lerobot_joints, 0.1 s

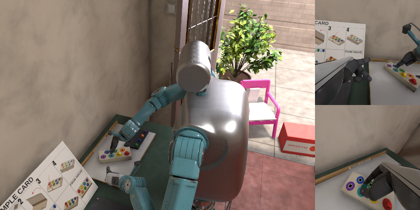R joints 59 19 -85 96 21 -93 152, 502 -59 72, 31 38 -87, 44 -87 -22, 3, tips 15 33 124, 17 56 126, 7 45 63. L joints 4 48 -39 128 3 -41 95, 392 122 104, 17 -68 -71, -97 -24 0, 0, tips 52 -87 90, 16 -56 126, 6 -44 74. Torso joints 319. Base. Camera -14 894 1117, 22 -79 -58, -96 -28 1
{"right_j1.pos": 59.2, "right_j2.pos": 18.8, "right_j3.pos": -84.7, "right_j4.pos": 96.0, "right_j5.pos": 20.8, "right_j6.pos": -92.8, "right_j7.pos": 152.0, "right_grip.pos": 3, "right_thumb_x.pos": 15.5, "right_thumb_y.pos": 32.6, "right_thumb_z.pos": 124.1, "right_index_x.pos": 16.7, "right_index_y.pos": 56.2, "right_index_z.pos": 125.9, "right_middle_x.pos": 6.6, "right_middle_y.pos": 45.1, "right_middle_z.pos": 62.9, "left_j1.pos": 3.6, "left_j2.pos": 47.7, "left_j3.pos": -39.3, "left_j4.pos": 128.1, "left_j5.pos": 3.2, "left_j6.pos": -41.4, "left_j7.pos": 95.3, "left_grip.pos": 0, "left_thumb_x.pos": 51.5, "left_thumb_y.pos": -87.1, "left_thumb_z.pos": 90.3, "left_index_x.pos": 15.7, "left_index_y.pos": -56.1, "left_index_z.pos": 126.3, "left_middle_x.pos": 6.2, "left_middle_y.pos": -43.7, "left_middle_z.pos": 74.3, "t1.pos": 319.0, "forward.pos": 0.0, "left.pos": 0.0, "turn_left.pos": 0.0}

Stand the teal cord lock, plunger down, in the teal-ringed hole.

{"right_j1.pos": 58.9, "right_j2.pos": 16.4, "right_j3.pos": -84.2, "right_j4.pos": 93.5, "right_j5.pos": 21.1, "right_j6.pos": -94.1, "right_j7.pos": 153.0, "right_grip.pos": 0, "right_thumb_x.pos": 16.5, "right_thumb_y.pos": 43.9, "right_thumb_z.pos": 120.9, "right_index_x.pos": 17.7, "right_index_y.pos": 45.2, "right_index_z.pos": 121.9, "right_middle_x.pos": 6.6, "right_middle_y.pos": 45.2, "right_middle_z.pos": 63.3, "left_j1.pos": 3.5, "left_j2.pos": 47.7, "left_j3.pos": -39.3, "left_j4.pos": 128.0, "left_j5.pos": 3.2, "left_j6.pos": -41.3, "left_j7.pos": 95.4, "left_grip.pos": 0, "left_thumb_x.pos": 30.5, "left_thumb_y.pos": -45.1, "left_thumb_z.pos": 80.3, "left_index_x.pos": 11.4, "left_index_y.pos": -53.4, "left_index_z.pos": 124.9, "left_middle_x.pos": 6.4, "left_middle_y.pos": -43.7, "left_middle_z.pos": 75.1, "t1.pos": 319.1, "forward.pos": 0.0, "left.pos": 0.0, "turn_left.pos": 0.0}
